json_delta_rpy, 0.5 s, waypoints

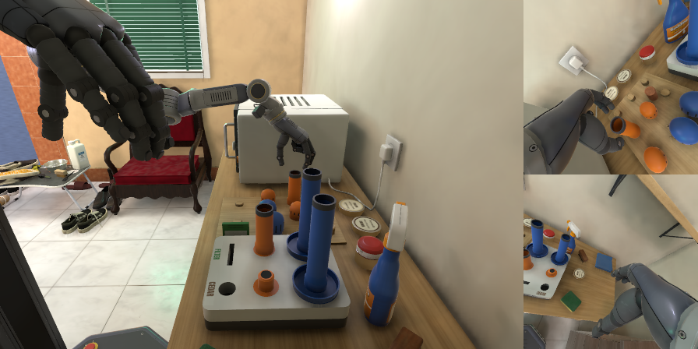R 290 -269 413, 0 0 -100, 90 -44 0, 96, tips 15 -12 123, 21 106 124, 4 106 125, -13 107 122, -28 104 102. L 635 213 154, -1 0 -100, -88 47 1, 57, tips 15 -11 124, 24 -83 125, 6 -83 126, -10 -40 66, -21 -39 60. Base. Camera 384 -543 488, 18 89 -43, 98 -20 0

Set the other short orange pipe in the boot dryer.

{"right": {"position": {"x": -0.6, "y": -0.1, "z": 0.1}, "thumb": {"thumb_x": 0.0, "thumb_y": 0.1, "thumb_z": 0.0}, "ring": {"ring_x": 0.0, "ring_y": -0.1, "ring_z": 0.0}}, "left": {"position": {"x": 7.9, "y": 5.9, "z": -10.7}, "rotation": {"roll": 0.1, "pitch": -0.4, "yaw": 0.1}, "thumb": {"thumb_x": 0.0, "thumb_y": -0.1, "thumb_z": 0.0}, "index": {"index_x": 0.0, "index_y": -0.2, "index_z": 0.0}, "middle": {"middle_x": 0.0, "middle_y": -0.1, "middle_z": 0.0}, "ring": {"ring_x": -0.1, "ring_y": 0.2, "ring_z": -0.4}, "little": {"little_x": 0.2, "little_y": 0.0, "little_z": 0.1}}, "base": {"forward": 0.0, "left": 0.1, "turn_left": 0.0}}
